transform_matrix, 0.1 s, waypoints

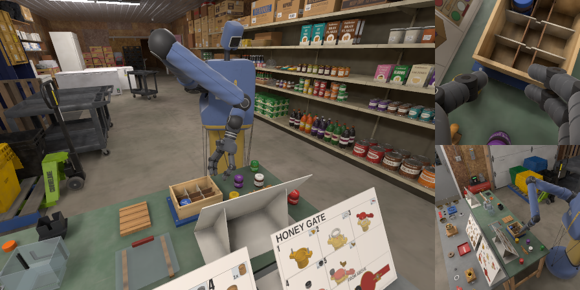R 722 -57 935, 42 -30 -86, -71 -70 -10, 51, tips 0 -38 176, 15 36 178, -15 36 178. Base. Camera 1524 -39 1485, -90 -3 -44, -2 100 -2
matrix: 0.571 -0.707 0.417 0.722 -0.650 -0.700 -0.297 -0.057 0.502 -0.102 -0.859 0.935; gripper: 0.051; thumb: 0.000 -0.038 0.176; index: 0.015 0.036 0.178; middle: -0.015 0.036 0.178
base: 0.000 0.000 0.000

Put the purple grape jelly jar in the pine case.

matrix: 0.529 -0.759 0.379 0.679 -0.698 -0.643 -0.315 0.006 0.483 -0.098 -0.870 0.933; gripper: 0.050; thumb: 0.000 -0.037 0.177
base: 0.000 0.001 0.000
